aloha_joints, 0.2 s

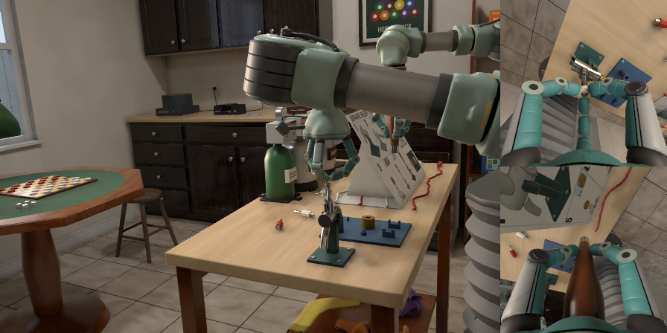R joints 116 41 -107 87 -107 111 -2, 536 -267 213, 0 0 -100, -99 -16 0, 20, tips 0 -18 145, 16 9 145, -15 9 145. L joints 106 29 -95 102 -111 109 24, 480 112 175, 0 0 -100, 97 -23 0, 14, tips 0 16 132, 13 -7 131, -13 -7 131. Torso joints 355. Base. Camera -65 847 411, 71 -67 -21, -70 -71 -7
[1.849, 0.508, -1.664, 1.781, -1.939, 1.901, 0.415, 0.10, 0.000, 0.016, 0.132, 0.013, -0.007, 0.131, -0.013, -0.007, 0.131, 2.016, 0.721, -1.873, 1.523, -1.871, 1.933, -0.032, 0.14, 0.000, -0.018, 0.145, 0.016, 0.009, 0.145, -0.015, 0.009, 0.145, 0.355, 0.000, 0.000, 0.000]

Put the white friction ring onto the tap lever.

[1.843, 0.510, -1.666, 1.782, -1.943, 1.895, 0.416, 0.00, 0.000, 0.013, 0.130, 0.009, -0.005, 0.128, -0.008, -0.003, 0.128, 2.017, 0.721, -1.873, 1.523, -1.871, 1.934, -0.031, 0.04, 0.001, -0.010, 0.142, 0.001, 0.001, 0.136, -0.004, 0.006, 0.140, 0.355, 0.000, 0.000, 0.000]
